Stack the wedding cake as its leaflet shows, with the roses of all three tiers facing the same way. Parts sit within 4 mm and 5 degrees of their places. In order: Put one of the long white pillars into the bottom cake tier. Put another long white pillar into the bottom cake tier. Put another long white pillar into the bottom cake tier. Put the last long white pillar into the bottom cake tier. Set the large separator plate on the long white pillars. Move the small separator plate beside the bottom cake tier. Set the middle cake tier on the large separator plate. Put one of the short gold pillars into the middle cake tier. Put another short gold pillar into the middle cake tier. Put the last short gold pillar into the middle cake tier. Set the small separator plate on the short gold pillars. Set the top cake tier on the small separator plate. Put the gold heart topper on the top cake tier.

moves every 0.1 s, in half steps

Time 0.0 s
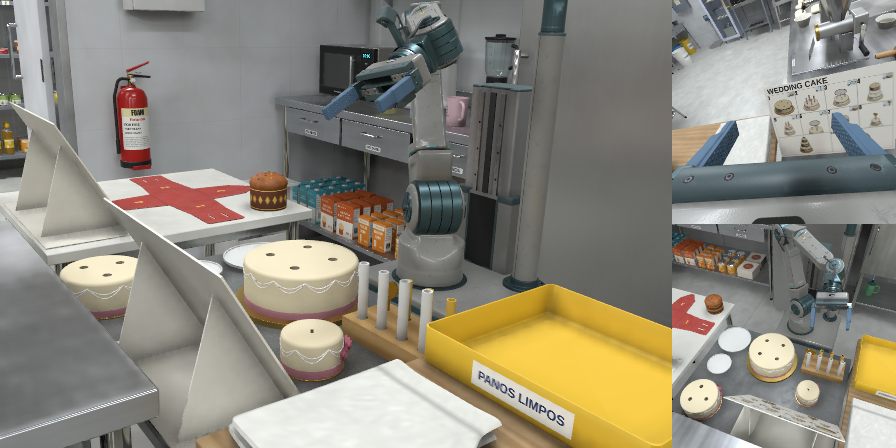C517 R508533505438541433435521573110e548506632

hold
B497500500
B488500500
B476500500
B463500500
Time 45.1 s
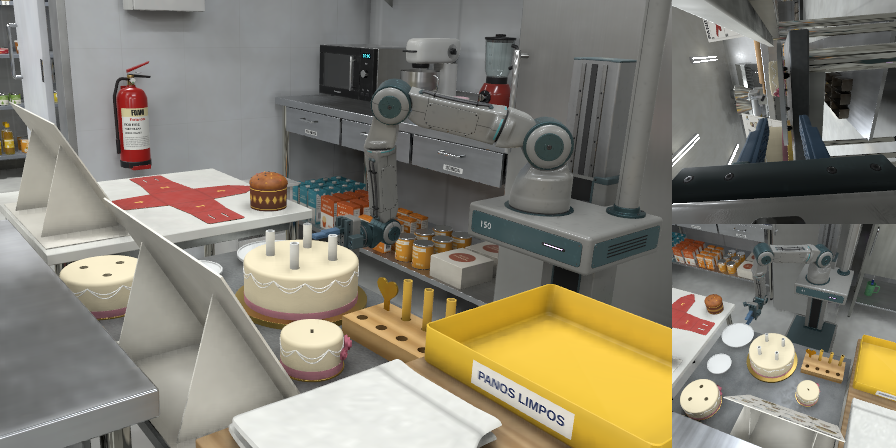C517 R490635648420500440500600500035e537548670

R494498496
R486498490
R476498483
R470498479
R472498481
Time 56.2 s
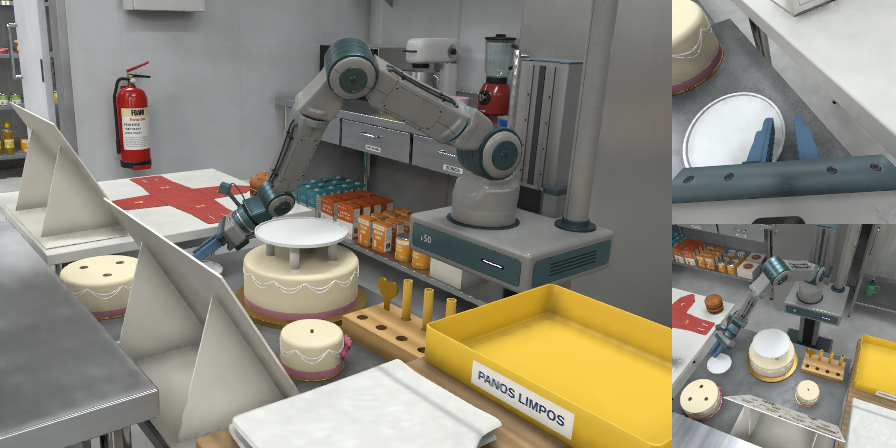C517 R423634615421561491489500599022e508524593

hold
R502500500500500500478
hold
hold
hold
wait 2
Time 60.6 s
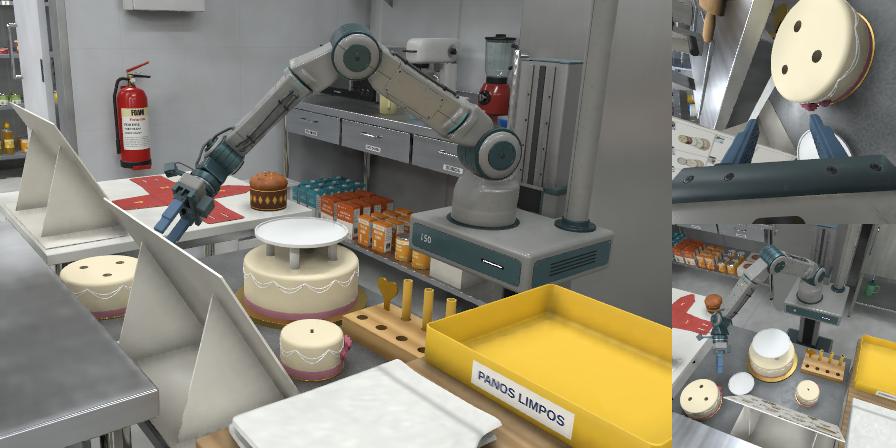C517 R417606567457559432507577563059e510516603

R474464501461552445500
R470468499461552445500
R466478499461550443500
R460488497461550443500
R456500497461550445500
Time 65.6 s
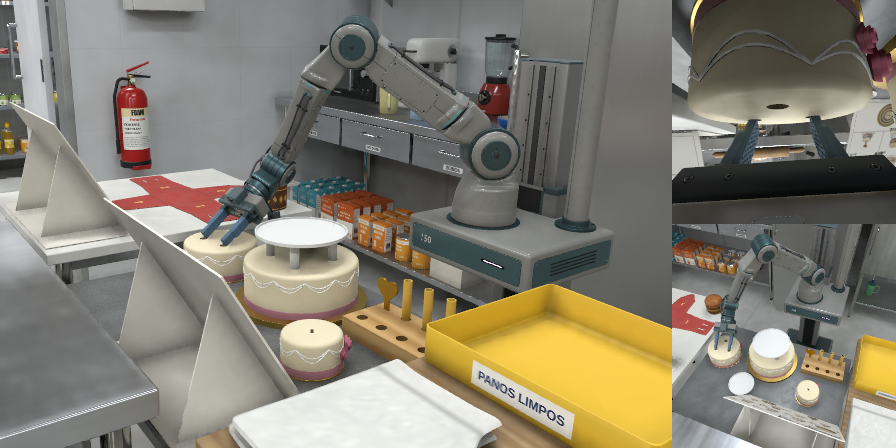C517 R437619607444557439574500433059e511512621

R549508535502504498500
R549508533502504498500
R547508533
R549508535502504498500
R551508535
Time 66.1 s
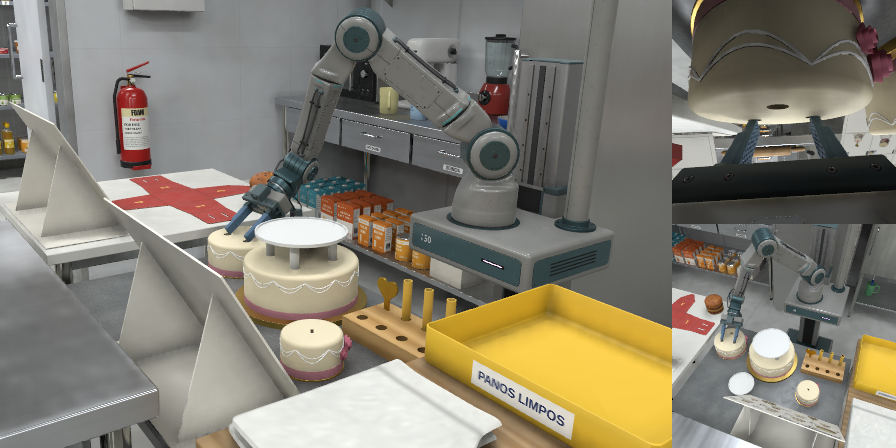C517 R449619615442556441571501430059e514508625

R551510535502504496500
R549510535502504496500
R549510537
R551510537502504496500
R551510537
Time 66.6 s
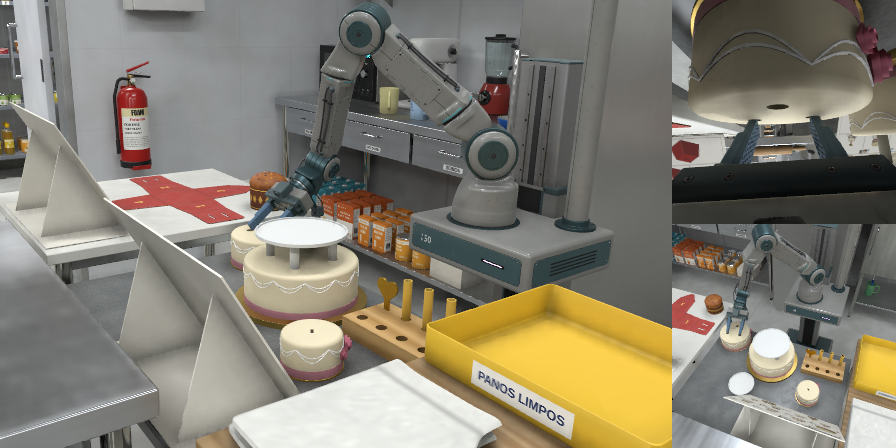C517 R461619624440556443569501428059e517505630

R551510535502504496500
R549510533502504496500
R543510529502504496500
R533510523
R520510514
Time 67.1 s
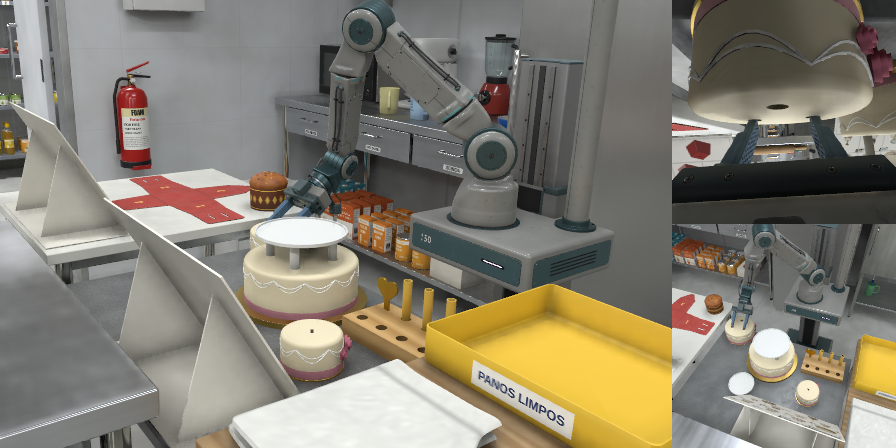C517 R470619630439556444567501426059e519503634

R510510508
hold
hold
R506500506
R508486506500502496500
R508462504490510494500
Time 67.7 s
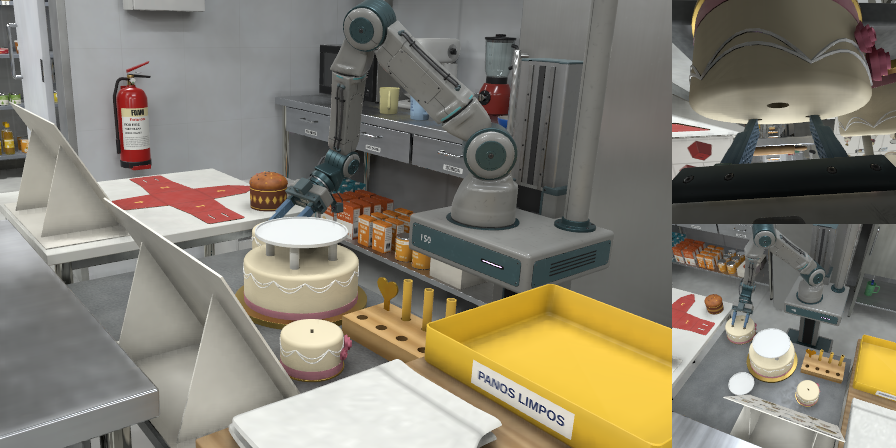C517 R471618631439557445567500426059e520502635

R506442500478520490500
R504442496462532487500
R502452492452538485500
R500464492456534487500
R502474494466524491500
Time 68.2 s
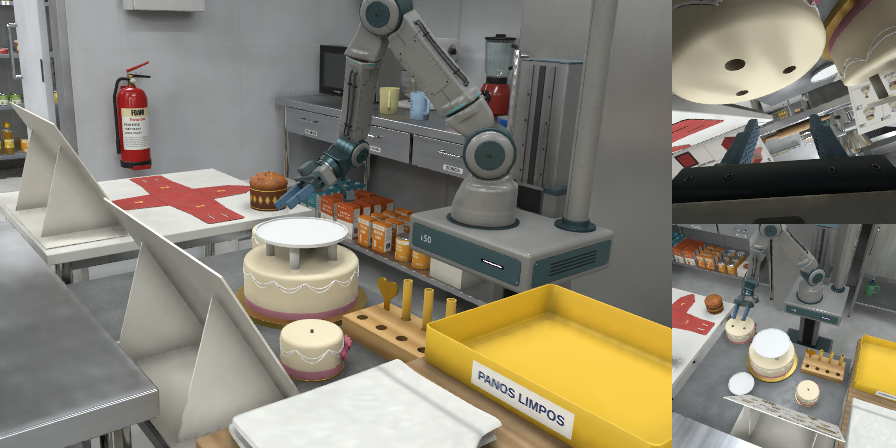C517 R472605630430547446544468416059e529495636

R500484498480512494500
R500494500492504498500
R500500500
hold
hold
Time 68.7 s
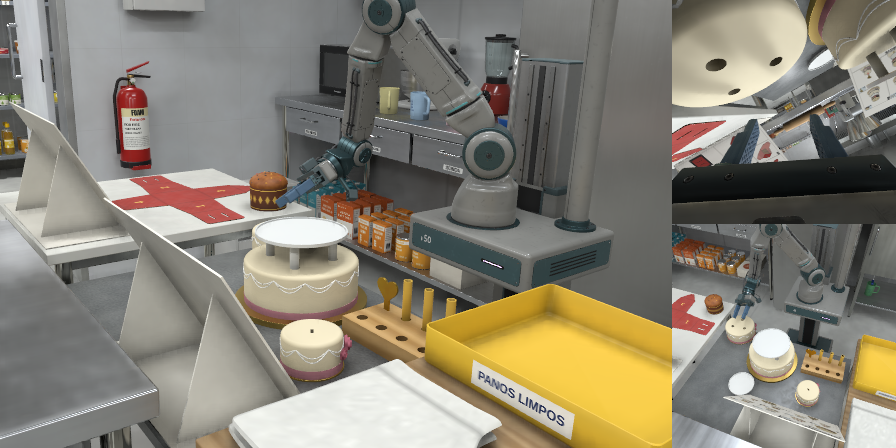C517 R472603629428544445538459417059e529494637

hold
B497500500
B487500500
B472500500
B458500500
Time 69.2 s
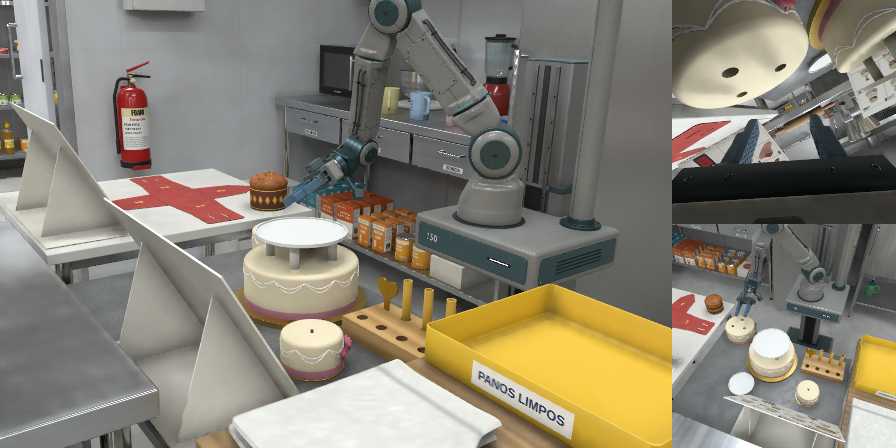C517 R478603634429544445538459417059e534494640

B447500500
B441500500
B437500500
B438500500
B443500501
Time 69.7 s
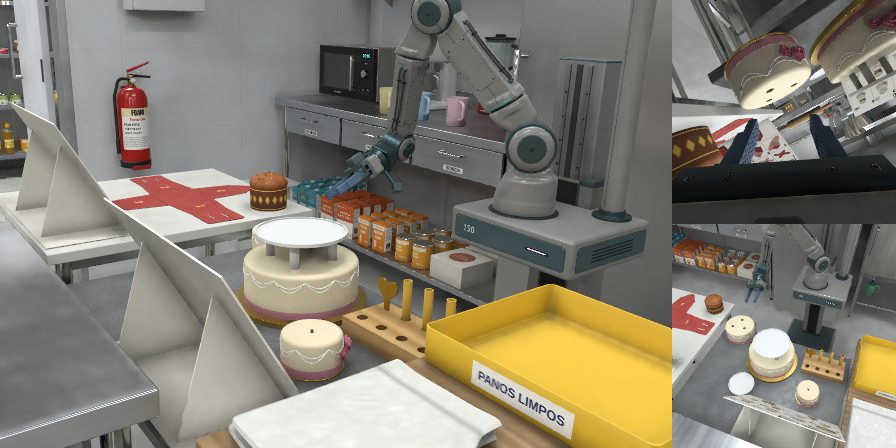C517 R504603653428544445538459417059e558494658

B452500501
B464500501
B478500500
hold
hold
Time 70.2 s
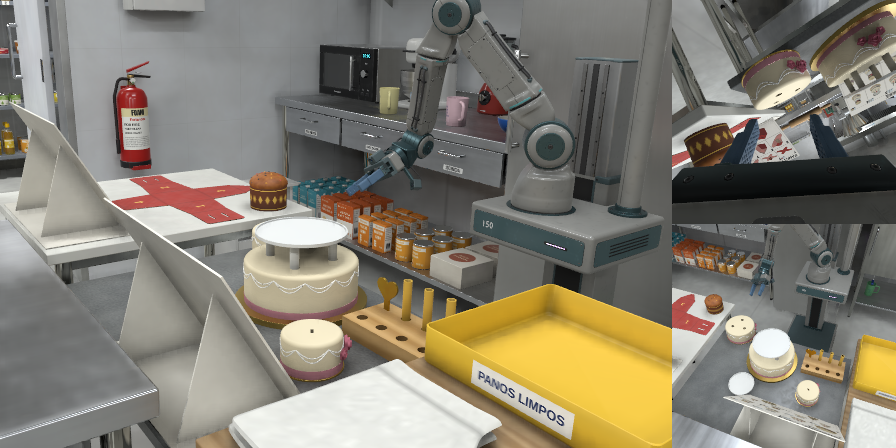C517 R515603660429544445539459417059e572494668

hold
hold
hold
hold
R496508496492504498540
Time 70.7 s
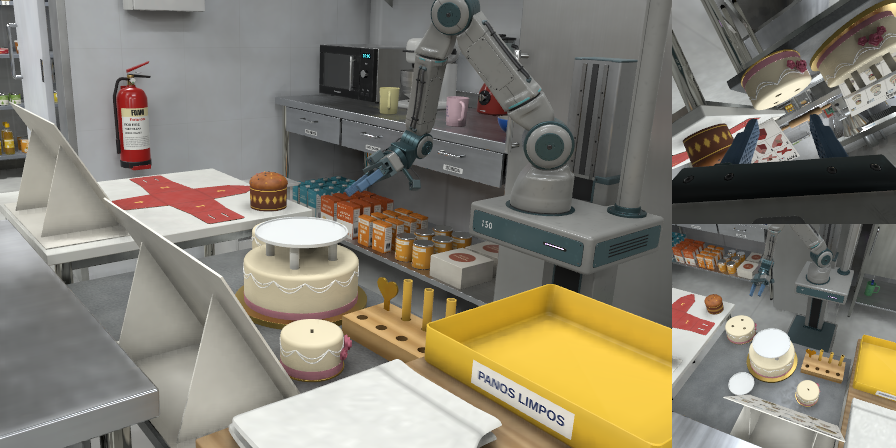C517 R514603660428543445538459417059e571494668

R490518492480510496540
R478532486462518493540
R470544479448524489512
R465552477438524485500
R465554475434524485500
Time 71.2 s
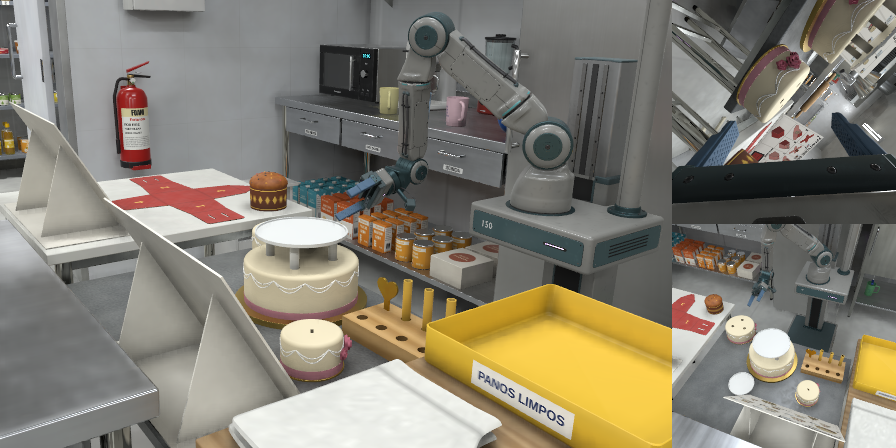C517 R507613655422527444519424437110e559508674

R465556477432522485500
R467554475430518488500
R467554477432514487500
R470550479438510487500
R478538484452506491500
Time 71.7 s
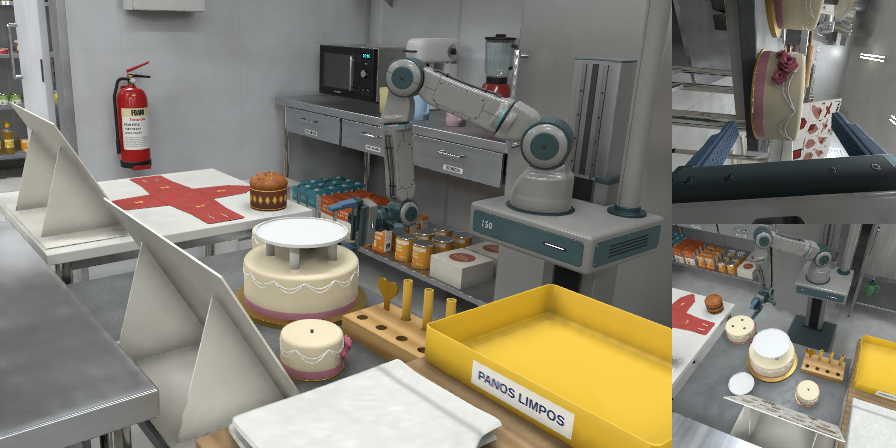C517 R499627649416504445502401490110e547534687

R488524490470504495500
R496510494486502498500
hold
R500500500
hold
R498500498
R490498494
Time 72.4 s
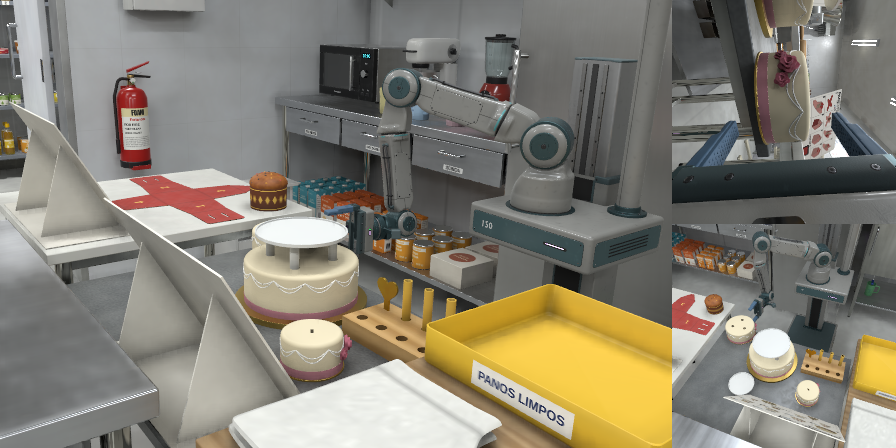C517 R497629648416500446500400500110e546541690

R478498490
R466498483e492496478
R459498477
R463498477500500498500
R474500485
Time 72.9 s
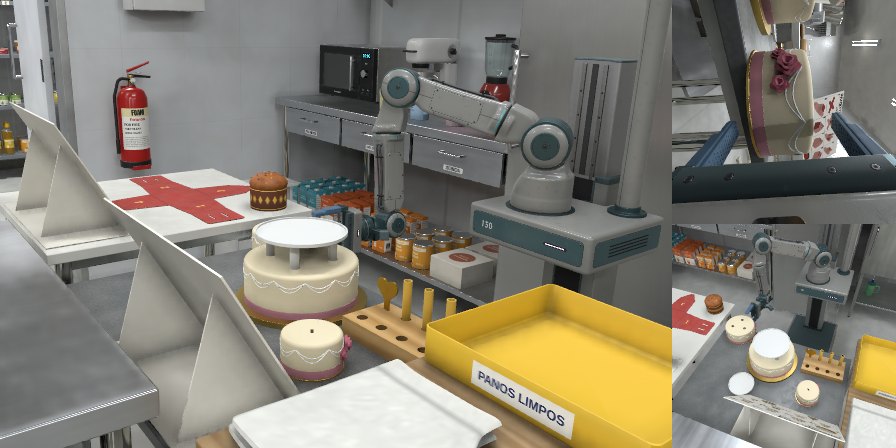C517 R489629644416500446500400500110e544541685

R486500490
hold
hold
R502498502500500500460
R500498500500500500460
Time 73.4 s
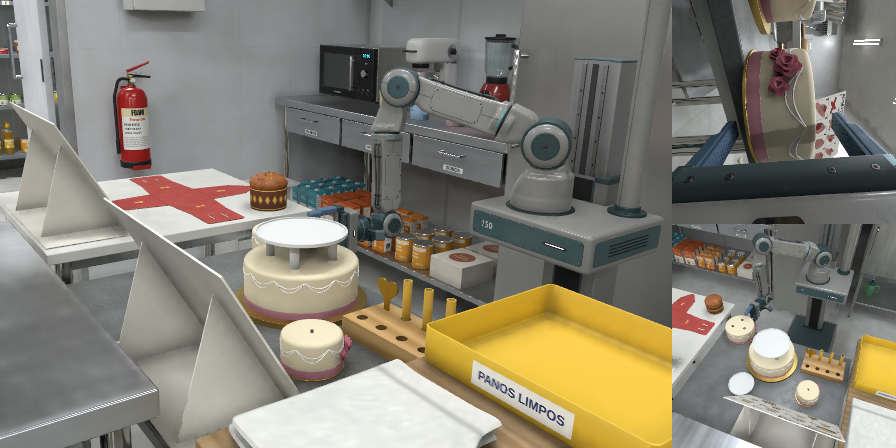C517 R487629643416501446499400500101e544541684

R500500500500500500460
R500500500500500502460
R500498500500500500490
R500498500500500500490
R500498500500500500490
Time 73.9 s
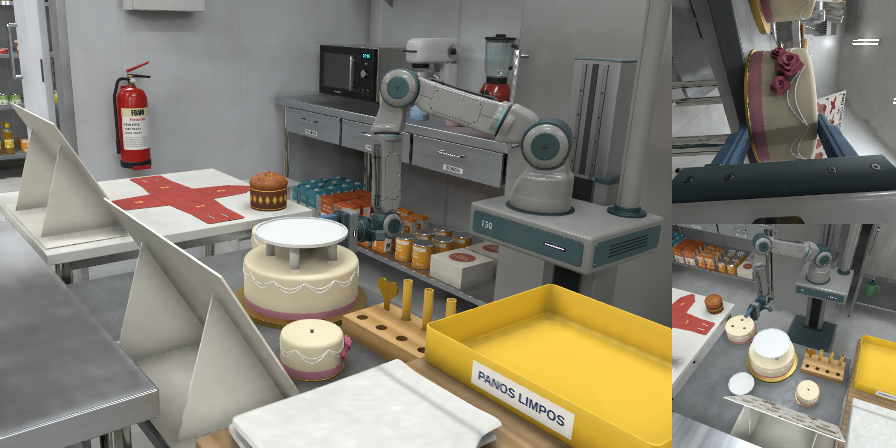C517 R487629643416500446499400500073e544541685

hold
hold
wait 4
R500496498
hold
hold
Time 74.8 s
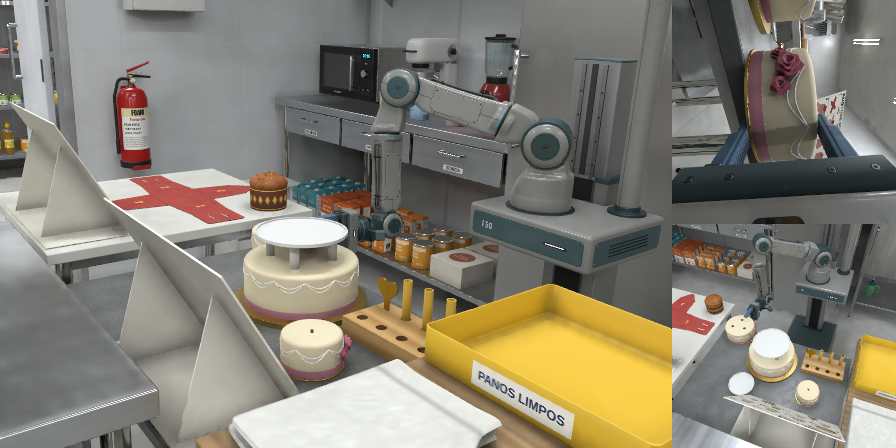C517 R487629643416501446499400500073e544541684

hold
R500484500
R500470500
R502454498500496504500
R502442496496490506500
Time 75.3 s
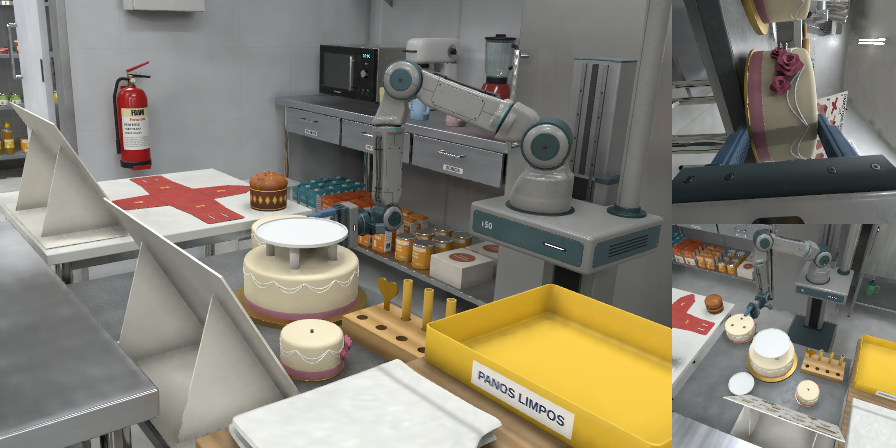C517 R488624642416504445497400498073e545535684

R502422498496482506500
R504406498496478506500
R506400496496474508500
R504402494496474506500
R504402490494472506500
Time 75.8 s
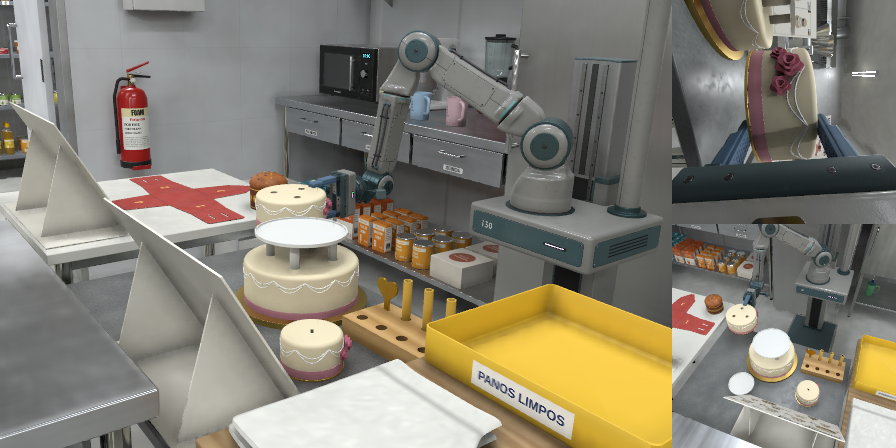C517 R489603641430504428498400497073e555517682

R506402482494470506500
R503416460494468504500
R501434438494466504500
R500460416494468504500
R500480408494470504500
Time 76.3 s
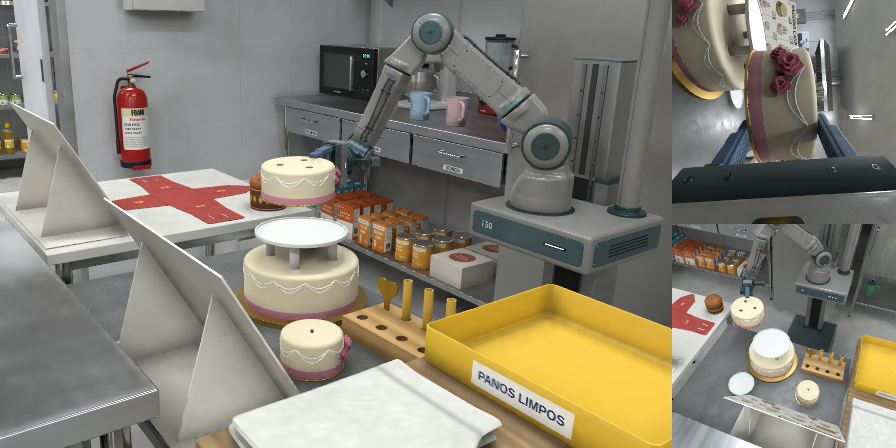C517 R490585629455503411499400497073e560507676

R502492404494472504500
R500494404494472504500
R500494406494474502500
R500494408494474502500
R502494412494474502500
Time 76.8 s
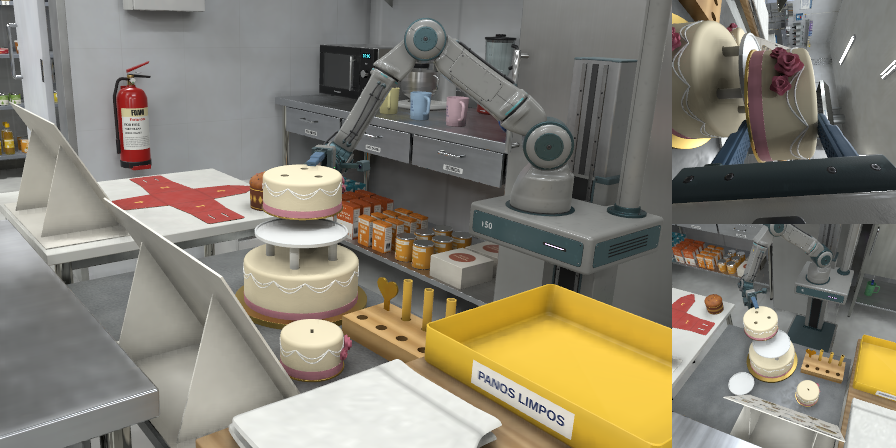C517 R490585604480503402500400497073e554512666

R502498422494478502500
R501506450492486500500
R501512476492494500500
R500508494
R502498498494500502500
